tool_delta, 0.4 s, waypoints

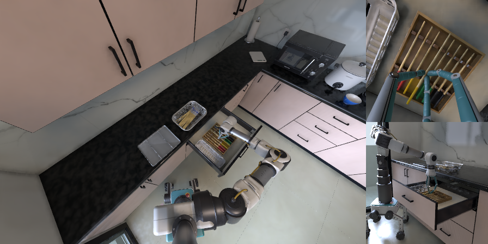R 359 1106 464, 0 100 -1, 71 0 70, 4, tips 0 -12 199, 6 4 198, -6 4 198. Base. Camera 1163, 0 87 50, 100 1 0

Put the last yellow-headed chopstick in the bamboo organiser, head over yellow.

R501500520500500500496t500507498i499495499m501495499 B500500500
